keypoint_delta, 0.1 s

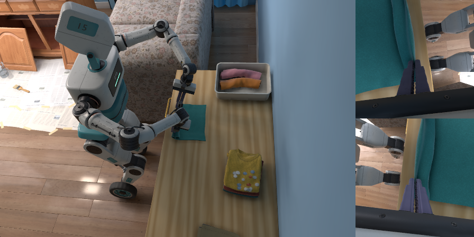R -187 1449 1015, -26 91 32, 94 32 -14, 4. L -163 1449 1189, -35 91 -22, -94 -33 14, 5. Base. Camera 1493, -9 79 60, 99 11 0

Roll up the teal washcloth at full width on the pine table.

R521506496467482507472492506 L522507498473484501462487503 B500500500
